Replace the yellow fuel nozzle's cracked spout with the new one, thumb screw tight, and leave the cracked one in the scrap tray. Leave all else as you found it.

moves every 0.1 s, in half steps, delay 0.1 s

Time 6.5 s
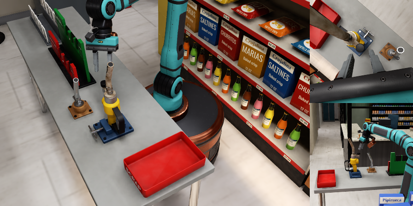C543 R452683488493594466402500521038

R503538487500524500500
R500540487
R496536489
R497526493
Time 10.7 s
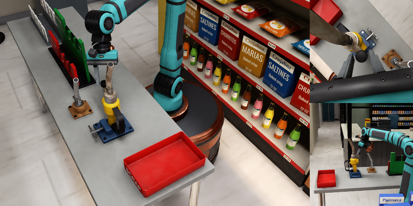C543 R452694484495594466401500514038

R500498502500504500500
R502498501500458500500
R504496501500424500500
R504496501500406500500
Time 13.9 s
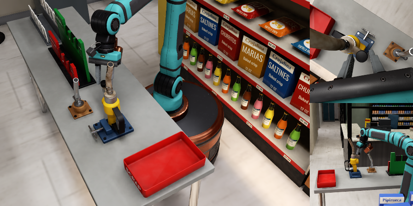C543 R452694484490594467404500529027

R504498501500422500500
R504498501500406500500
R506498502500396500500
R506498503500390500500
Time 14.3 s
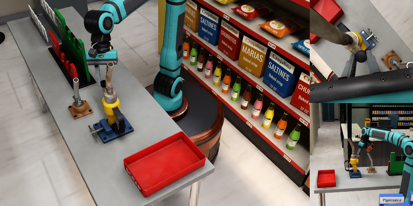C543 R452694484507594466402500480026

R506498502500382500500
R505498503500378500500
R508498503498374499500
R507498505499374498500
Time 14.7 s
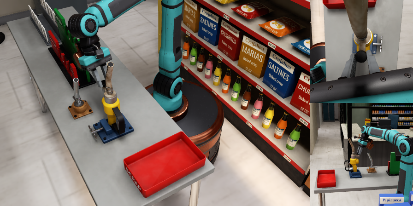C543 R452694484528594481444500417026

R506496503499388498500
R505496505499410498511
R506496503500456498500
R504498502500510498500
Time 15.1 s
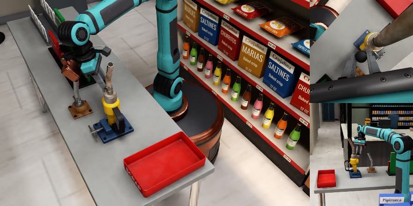C543 R453693484534594503509500400037

R500500500500562500500
R500498500500598500500
R500496500498618500500
R500496500498626500500
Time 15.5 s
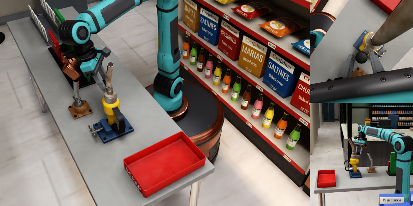C543 R453694484533594489467500406037

R500498500500624500500
R500498500500620500500
R500498500500614500500
R499496502499608502500
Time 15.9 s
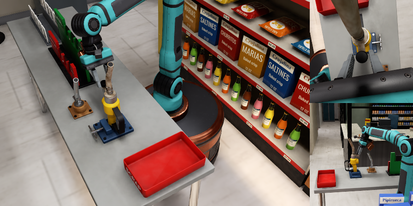C543 R452694483515594469409500459037

R497496503499602502500
R498496502500590500500
R500498502498570500479
R502500502500524500500
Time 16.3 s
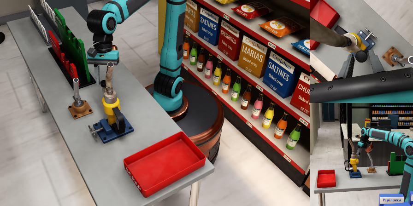C543 R452694483493594466402500521037

R502498501500476500500
R505498503500434500500
R505498503500410500500
R506498503500398500500
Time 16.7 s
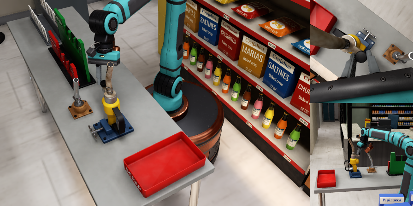C543 R452694483499594465400500503026

R506498502500392500500
R505498503500386500500
R505496504500378500500
R507496504500374500500
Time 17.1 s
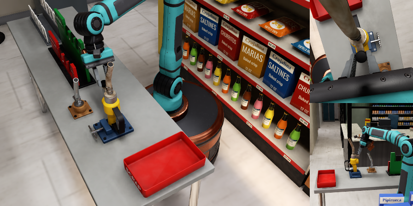C543 R452694484522594473423500437026

R506494506500372500500
R505494504499380498500
R506494504499400498500
R505494503500428498500
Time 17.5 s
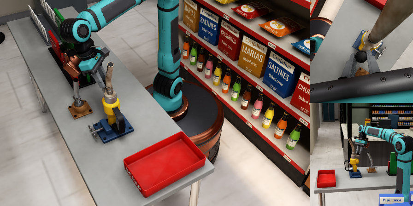C543 R452694484534594498492500400026

R504494504500462498500
hold
R504494503500496498500
hold
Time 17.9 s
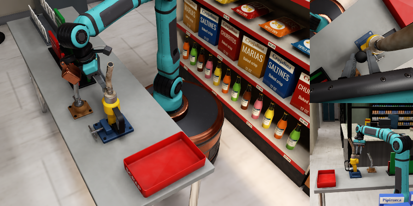C543 R452694484534594505516500401026

hold
R506494503500522498511
R504494503500550498500
R504494502500584500500
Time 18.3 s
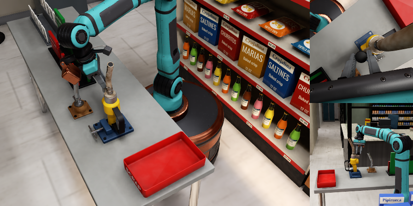C543 R453693484535594503508500400037

R500498500500608500500
R500498500500622500500
R500498500500626500500
R500498500500624500500
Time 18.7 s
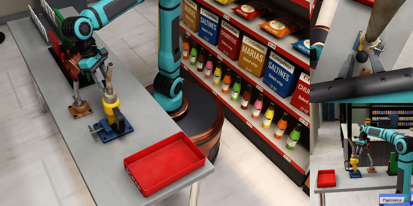C543 R453693484528594480441500419037

R500498500499618501500
R500498500499612502500
R499498502499606502500
R498498501500598500500
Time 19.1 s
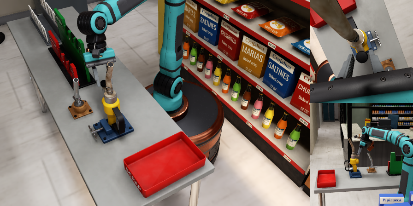C543 R452694483506594466401500483037

R498498502498584500500
R500498502498554500480
R503498503500504500500
R504496501500456500500
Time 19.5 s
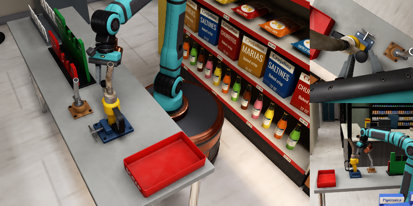C543 R452694483489594467404500530026

R504496501500422500500
R504496501500406500500
R506496502500396500500
R506496503500390500500
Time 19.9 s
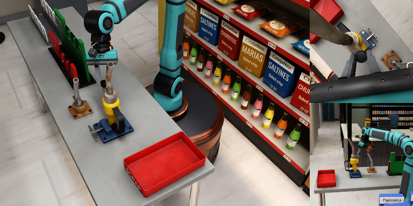C543 R452694483507594466402500480026

R505496504500384500500
R505496503500378500500
R506496505498374499500
R507496505499374498500
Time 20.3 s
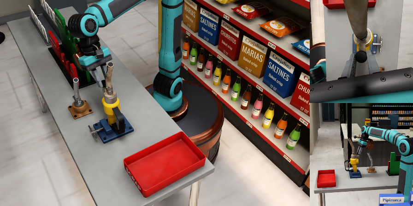C543 R452694484528594481444500417026

R505496504499388498500
R505496505499410498511
R504496504500458498500
R504496502500510498500
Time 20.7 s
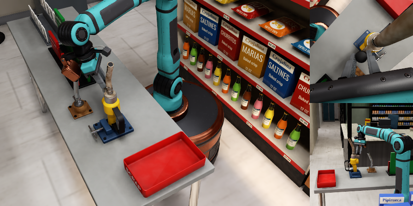C543 R453693484534594503509500400037

R500498500500562500500
R500498500498598500500
R500498500498618500500
R500498500500626500500
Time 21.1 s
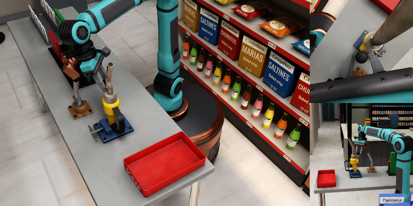C543 R453694484533594489467500406037

R502498499500624500500
R500498500500620500500
R499496502499614502500
R497496501499608502500
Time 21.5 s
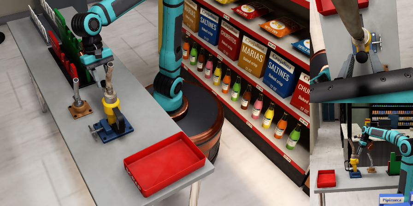C543 R452694484515594469409500459037

R499496502500602500500
R500498502500590500500
R500498502500570500479
R500498502500524500500
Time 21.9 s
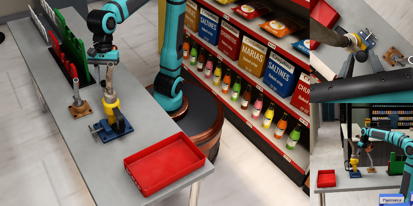C543 R452694483493594466402500522037

R502498501500476500500
R504498501500434500500
R504498501500412500500
R504498502500398500500
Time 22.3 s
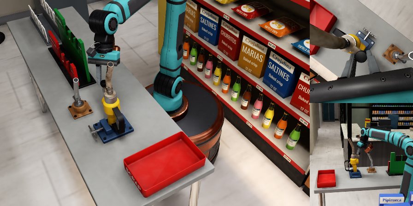C543 R452694484499594466400500503026

R506498502500392500500
R505498503500386500500
R506496502498380499500
R507496504498376499500
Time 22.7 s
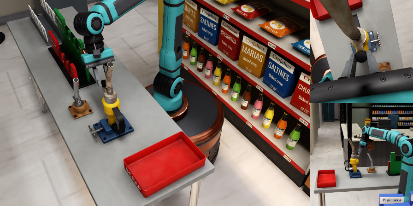C543 R452694484522594474423500436026

R507494504499374499500
R505494504499380498500
R506494504499400498500
R505492503500428498500
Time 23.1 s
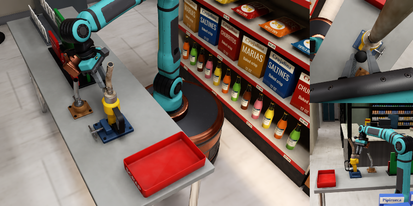C543 R452694484534594498492500400026

R506492504500462498500
hold
hold
R506492503500522498511
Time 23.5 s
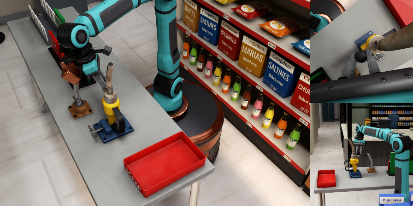C543 R452694484534594506516500401026

R506494503500550498500
R504496500500584500500
R500500500500608500500
R498498500500622500500
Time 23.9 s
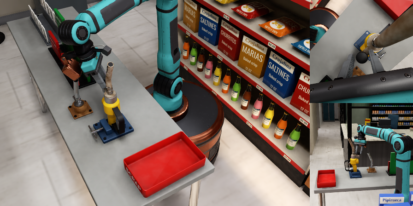C543 R453693484534594493478500402037

R498498501498626501500
R500498500498622501500
R500498500499618501500
R500498500500612500500
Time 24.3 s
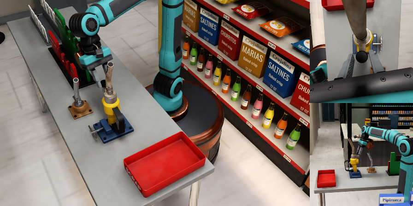C543 R452693484518594470414500449037

R497498501500606500500
R499498502500596500500
R500498502498584500500
R500498502498554500480
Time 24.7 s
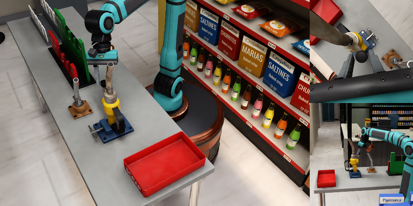C543 R452693483495594466401500514037

R500498502500504500500
R502496501500456500500
R502498501500424500500
R505498503500408500500
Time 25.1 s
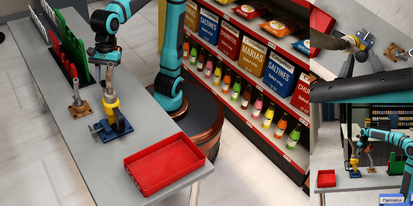C543 R452693483496594465401500511027

R506498502500396500500
R506498503500388500500
R505498504500382500500
R505498503500378500500
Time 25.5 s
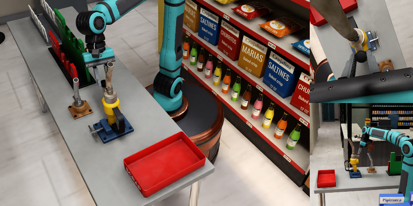C543 R452693484519594471416500446026

R506498505500374500500
R507498505500374500500
R505498504499388498500
R505498505499410498511
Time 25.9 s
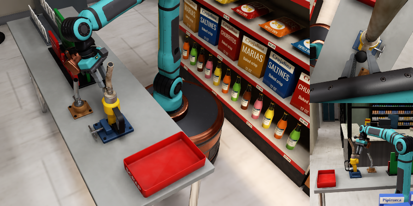C543 R452693484534594494482500402026

R504498504500458498500
R504498502500510500500
R502498500500562500500
R502498500498598500500
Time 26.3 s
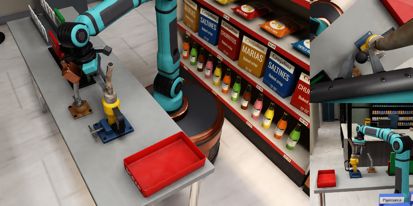C543 R453693484534594501501500400037

R500498500498618500500
R500496500500626500500
R500496500500624500500
R499498498500620500500
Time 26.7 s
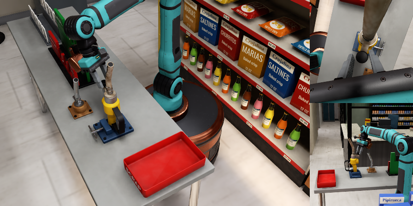C543 R453693484526594477432500427037

R499498502499614502500
R499498502499608502500
R499496504500602500500
R500496502500590500500
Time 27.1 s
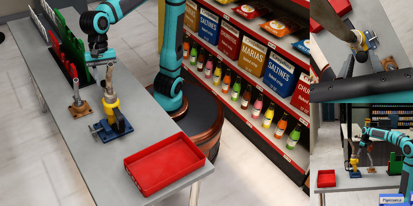C543 R452694483502594466400500493037

R500498502500570500479
R500498500498524500500
R501498502500476500500
R504496501500434500500
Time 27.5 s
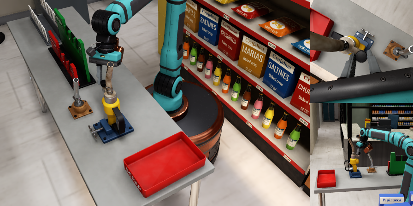C543 R452694484491594467404500527026

R504496501500412500500
R506496501500398500500
R506498502500390500500
R506496501498386500500
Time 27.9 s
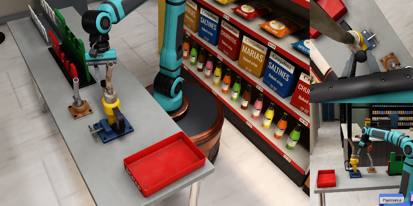C543 R452694484511594468405500470026

R506496502498380499500
R506496502498376499500
R507494504499372499500
R507494503497380499500
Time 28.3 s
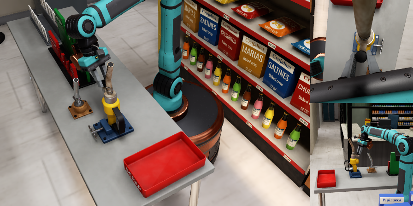C543 R452694484531594485455501411026

R506492504497400499500
R507492503498428498500
R506492504498462498500
hold
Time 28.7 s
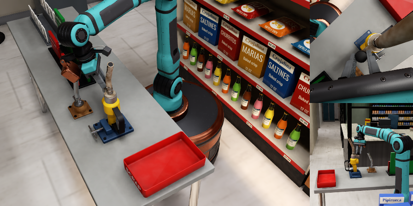C543 R452694484534594505513501401026

hold
R506492503498522498511
R506494503498548498500
R504496500498584498500
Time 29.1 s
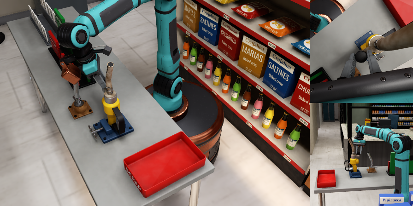C543 R453693484534594503508500400037

R500500498500608500500
R500498500500622500500
R500498500500626500500
R500498500500622500500
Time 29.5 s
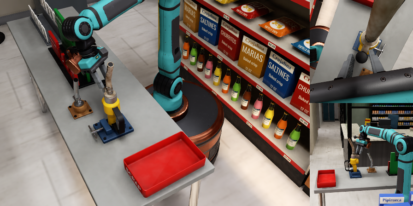C543 R453693484528594480441500419037

R499498501500618500500
R499498502499612502500
R499498502499606502500
R499498502500598500500
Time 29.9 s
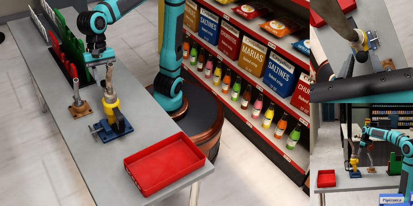C543 R452693484506594466401500483037

R498498502500584500500
R500498502498554500479
R500498502498504500500
R502496501500456500500
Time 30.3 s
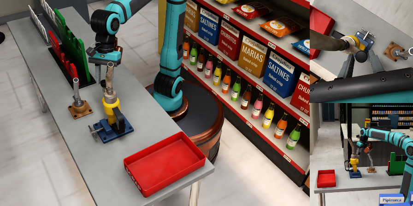C543 R452694483490594467404500530027

R504496501500422500500
R504496501500406500500
R506496502500396500500
R506496503500390500500
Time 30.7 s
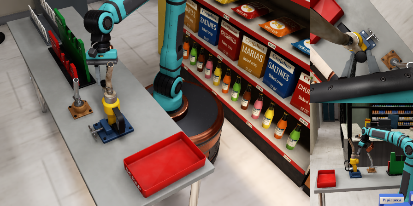C543 R452694483507594466402500480026

R505496504500382500500
R505496503497378501500
R506496505497374500500
R505496503497374500500
